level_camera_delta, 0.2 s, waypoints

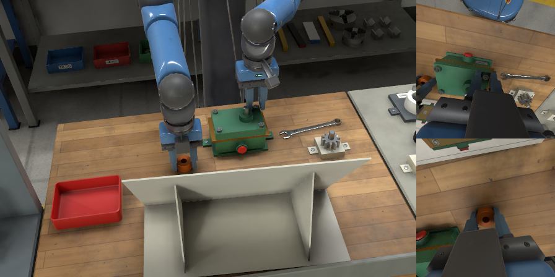R -93 825 763, 0 100 0, -99 0 -12, 37. L 90 752 891, 0 100 0, 99 0 13, 22. Base. Camera 839, -3 70 72, 100 4 0

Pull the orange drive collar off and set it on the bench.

R500500500500500500519 L500500500500500500478 B500500500
